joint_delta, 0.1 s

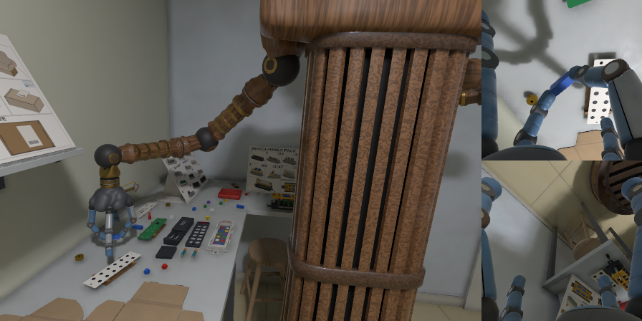R joints 82 88 -106 140 76 -81 -31, 429 -348 287, 0 0 -100, 0 100 0, 195, tips 0 -110 179, 109 0 179, 0 109 179, -109 0 179. L joints 51 50 93 94 -49 -90 -31, -62 796 74, 0 1 -100, 42 -91 -1, 35, tips 0 27 178, 123 0 175, 0 -28 178, -116 0 176. Torso joints 492. Base. Camera -856 294 553, 97 7 -23, 9 -100 4

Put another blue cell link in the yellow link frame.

R501500501501501501499500r500500500 L413496537559501484512485t500493497i506500496m500510495r500500500 B500500500
